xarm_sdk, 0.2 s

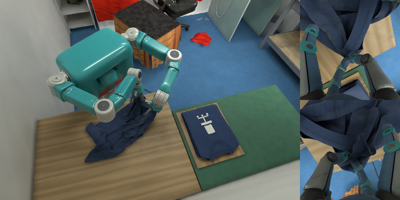R 312 71 137, 21 -5 -98, -96 16 -22, 2, tips 0 -8 123, 75 0 122, 0 8 121, -84 0 118. L 442 80 147, -23 5 -97, -96 18 24, 0, tips 0 5 124, 75 0 122, 0 -8 123, -75 0 122. Base. Camera 776 -307 1132, -35 36 -86, 71 70 0
right.set_servo_cartesian([312.3, 71.3, 137.2, -167.3, -1.0, -99.8])
right.set_gripper_position(15)
right.move_thumb(0.0, -7.5, 122.7)
right.move_index(75.5, 0.0, 121.5)
right.move_middle(0.0, 8.1, 121.0)
right.move_ring(-83.8, 0.0, 118.3)
left.set_servo_cartesian([441.6, 79.7, 147.4, 166.3, 0.3, -100.6])
left.set_gripper_position(0)
left.move_thumb(0.0, 4.8, 123.6)
left.move_index(75.2, 0.0, 121.8)
left.move_middle(0.0, -8.1, 123.3)
left.move_ring(-74.8, 0.0, 122.3)
base.move(0.0, 0.0, 0.0)

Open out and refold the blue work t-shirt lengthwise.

right.set_servo_cartesian([313.1, 77.9, 129.6, -167.3, -0.8, -99.8])
right.set_gripper_position(0)
right.move_thumb(0.0, 22.7, 95.7)
right.move_index(76.1, 0.0, 121.3)
right.move_middle(0.0, -28.8, 84.1)
right.move_ring(-84.7, 0.0, 118.1)
left.set_servo_cartesian([443.4, 86.8, 139.7, 166.3, 0.3, -100.5])
left.move_thumb(0.0, -27.4, 94.1)
left.move_index(75.3, 0.0, 121.7)
left.move_middle(0.0, 31.9, 79.8)
left.move_ring(-74.7, 0.0, 122.4)
